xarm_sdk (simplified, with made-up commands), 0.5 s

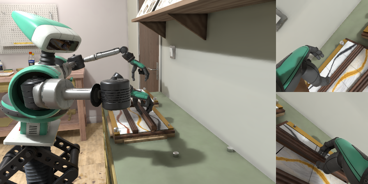R 499 -11 86, 20 1 -98, 98 1 20, 19, tips 15 30 124, 24 64 125, 6 64 125, -10 43 56, -22 42 51. L 571 396 170, 0 0 -100, -95 32 0, 65, tips 15 -7 124, 24 -87 125, 6 -87 125, -10 -40 66, -21 -40 59. Base. Camera 247 -1043 463, 20 95 -25, 98 -21 -2
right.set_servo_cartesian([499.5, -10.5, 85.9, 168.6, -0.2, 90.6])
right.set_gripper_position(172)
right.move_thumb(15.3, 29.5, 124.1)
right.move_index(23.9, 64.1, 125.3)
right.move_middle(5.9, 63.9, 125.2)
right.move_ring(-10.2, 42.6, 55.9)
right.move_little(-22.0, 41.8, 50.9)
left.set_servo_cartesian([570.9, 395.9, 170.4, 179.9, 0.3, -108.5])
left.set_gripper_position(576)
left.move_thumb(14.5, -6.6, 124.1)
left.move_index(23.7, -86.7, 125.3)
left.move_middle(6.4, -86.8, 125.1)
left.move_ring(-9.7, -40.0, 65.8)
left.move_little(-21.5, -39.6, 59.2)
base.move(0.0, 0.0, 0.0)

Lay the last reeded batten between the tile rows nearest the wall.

right.set_servo_cartesian([499.9, -9.8, 77.1, 175.9, 0.4, 90.7])
right.set_gripper_position(37)
right.move_thumb(16.3, 45.4, 119.1)
right.move_index(22.9, 56.8, 123.3)
right.move_middle(5.6, 55.8, 122.2)
right.move_ring(-10.4, 42.8, 55.6)
right.move_little(-21.5, 41.6, 51.4)
left.set_servo_cartesian([570.6, 395.9, 170.5, 179.9, 0.3, -108.5])
left.set_gripper_position(581)
left.move_thumb(14.7, -7.2, 124.0)
left.move_index(23.7, -86.2, 125.3)
left.move_middle(6.3, -86.4, 125.1)
left.move_ring(-9.8, -40.2, 65.8)
left.move_little(-21.3, -39.6, 58.5)
